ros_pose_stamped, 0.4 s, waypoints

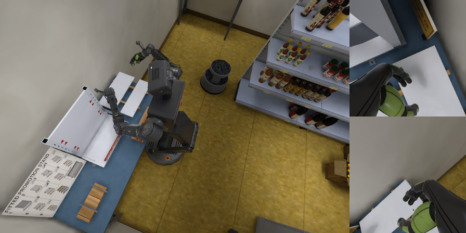R 450 -404 252, 40 77 -50, 56 -64 -53, 36, tips 15 21 124, 24 73 125, 7 72 125, -10 40 66, -22 39 59. L 531 -95 137, 22 -71 -66, -4 -69 72, 46, tips 15 -16 125, 24 -77 126, 6 -77 125, -10 -41 66, -22 -40 59. Base. Camera -95 483 1394, 4 -40 -91, -96 -26 8
right_pose: {position: {x: 0.4499, y: -0.4038, z: 0.2522}, orientation: {x: -0.846, y: -0.186, z: -0.321, w: 0.384}}
right_gripper: {position: 0.0364}
right_thumb: {thumb_x: 0.0150, thumb_y: 0.0209, thumb_z: 0.1240}
right_index: {index_x: 0.0238, index_y: 0.0725, index_z: 0.1254}
right_middle: {middle_x: 0.0065, middle_y: 0.0721, middle_z: 0.1254}
right_ring: {ring_x: -0.0098, ring_y: 0.0404, ring_z: 0.0659}
right_little: {little_x: -0.0216, little_y: 0.0395, little_z: 0.0593}
left_pose: {position: {x: 0.5309, y: -0.0946, z: 0.1366}, orientation: {x: 0.912, y: 0.025, z: 0.112, w: 0.394}}
left_gripper: {position: 0.0461}
left_thumb: {thumb_x: 0.0146, thumb_y: -0.0163, thumb_z: 0.1245}
left_index: {index_x: 0.0237, index_y: -0.0773, index_z: 0.1257}
left_middle: {middle_x: 0.0061, middle_y: -0.0775, middle_z: 0.1250}
left_ring: {ring_x: -0.0100, ring_y: -0.0406, ring_z: 0.0663}
left_little: {little_x: -0.0218, little_y: -0.0396, little_z: 0.0590}
base: {forward: 0.0000, left: 0.0000, turn_left: 0.000}

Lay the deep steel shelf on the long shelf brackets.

right_pose: {position: {x: 0.4884, y: -0.4252, z: 0.1303}, orientation: {x: -0.866, y: 0.011, z: -0.243, w: 0.436}}
right_gripper: {position: 0.0360}
right_thumb: {thumb_x: 0.0147, thumb_y: 0.0207, thumb_z: 0.1244}
right_index: {index_x: 0.0238, index_y: 0.0720, index_z: 0.1255}
right_middle: {middle_x: 0.0065, middle_y: 0.0723, middle_z: 0.1254}
right_ring: {ring_x: -0.0098, ring_y: 0.0404, ring_z: 0.0667}
right_little: {little_x: -0.0214, little_y: 0.0396, little_z: 0.0593}
left_pose: {position: {x: 0.5485, y: -0.0864, z: 0.1098}, orientation: {x: 0.920, y: 0.003, z: 0.095, w: 0.381}}
left_thumb: {thumb_x: 0.0147, thumb_y: -0.0162, thumb_z: 0.1246}
left_index: {index_x: 0.0237, index_y: -0.0775, index_z: 0.1256}
left_ring: {ring_x: -0.0100, ring_y: -0.0406, ring_z: 0.0658}
left_little: {little_x: -0.0214, little_y: -0.0397, little_z: 0.0584}
